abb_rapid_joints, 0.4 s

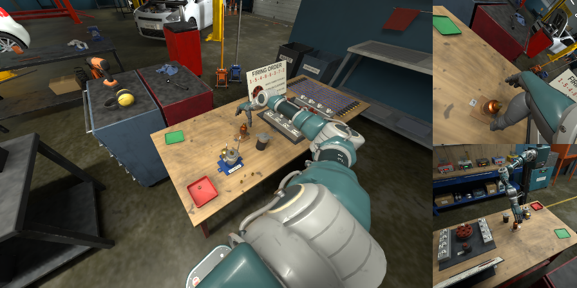R joints 18 71 -18 70 80 -47 -12, 527 -575 998, 1 0 -100, 100 -7 1, 96, tips 15 -11 123, 21 105 124, 4 106 125, -12 106 122, -28 104 103. Torso joints 835. Base. Head -38 50. Camera 113 -54 1552, 50 -39 -77, -62 -79 0
MoveAbsJ [17.6,71.4,-18.2,70.2,80.1,-47.2,-12.1], vmax, fine, tool0;
g_MoveTo 96.0;
Set_thumb [14.9,-10.8,123.1];
Set_index [21.3,105.5,124.3];
Set_middle [4.2,106.0,125.4];
Set_ring [-12.2,106.4,121.5];
Set_little [-28.1,103.7,102.6];
Set_torso [835.3];
Set_base [0.0,0.0,0.0];
Set_head [-38.0,50.1];

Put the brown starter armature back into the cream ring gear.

MoveAbsJ [16.3,65.9,-18.5,63.2,80.7,-42.7,-19.2], vmax, fine, tool0;
g_MoveTo 68.2;
Set_thumb [15.0,3.6,124.7];
Set_index [21.2,86.7,125.5];
Set_middle [4.2,86.5,125.4];
Set_ring [-12.2,86.7,121.6];
Set_little [-27.2,93.9,107.1];
Set_base [0.1,-0.2,0.0];
Set_head [-37.9,50.0];
